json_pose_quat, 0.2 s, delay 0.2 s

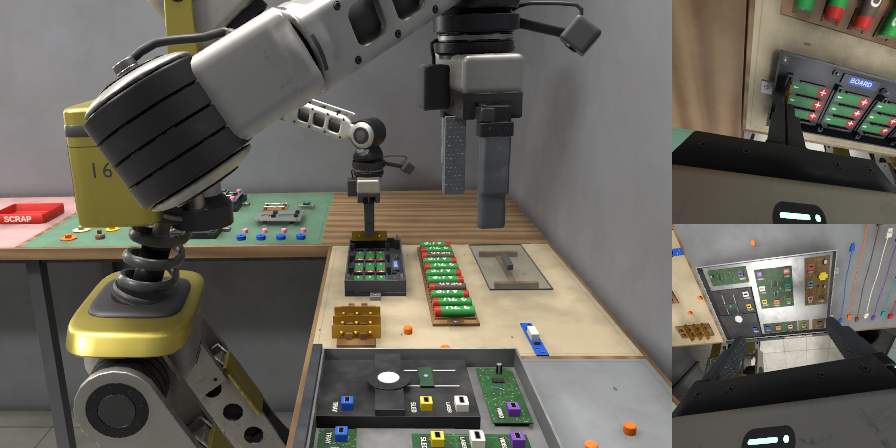R 330 -399 315, 0 0 -100, 0 -100 0, 110. L 331 381 56, 0 0 -100, -13 -99 0, 1. Base. Camera 177 -937 449, 6 96 -27, 100 -7 -3
{"right": {"position": [0.330, -0.399, 0.315], "rotation": [0.000, -1.000, 0.000, 0.000], "gripper": 0.110}, "left": {"position": [0.331, 0.381, 0.056], "rotation": [0.001, -0.998, 0.064, 0.001], "gripper": 0.001}, "base": [0.000, 0.000, 0.000]}

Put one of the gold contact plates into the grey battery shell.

{"left": {"position": [0.331, 0.380, 0.053], "gripper": 0.000}}
